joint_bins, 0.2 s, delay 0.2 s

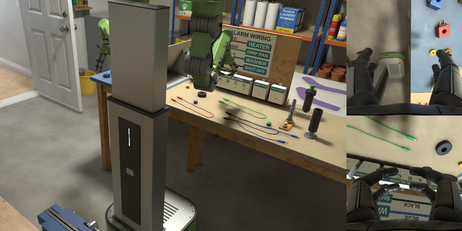R joints -13 -18 54 91 128 130 39, 517 -116 186, 41 1 -91, -23 97 -10, 19, tips 18 -18 131, 18 18 130, -18 18 130, -18 -18 130. L joints 68 -16 76 49 127 139 -125, 236 589 129, 0 0 -100, 100 -7 0, 126, tips 18 74 147, 18 -74 147, -18 -74 147, -18 74 147. Torso joints 767. Base. Camera -1008 -825 746, 73 51 -46, 60 -80 5

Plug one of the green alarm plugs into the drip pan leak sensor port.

131 133 127 107 133 126 82 40 128 128 128 128 128 128 128 128 128 128 128 128 128 128 128 128 128 128 128 255 128 128 128 128 128 128 128 128 128 128 128 128 128 128 128 128
